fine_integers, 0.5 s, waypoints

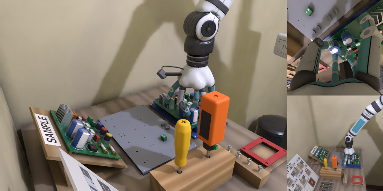R 536 50 64, 0 -1 -100, -94 -34 0, 24, tips 0 -19 146, 89 -29 145, 11 16 146, -13 17 145, -100 -32 140. Base. Camera 790 604 420, -16 -88 -45, -98 19 -3
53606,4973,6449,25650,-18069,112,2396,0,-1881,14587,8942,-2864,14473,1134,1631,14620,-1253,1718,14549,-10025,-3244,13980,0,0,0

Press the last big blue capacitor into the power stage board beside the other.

53570,4914,5856,25557,-18126,205,910,0,104,13397,9026,-2921,14447,55,52,13544,-258,251,13583,-10006,-3234,14023,-16,9,1
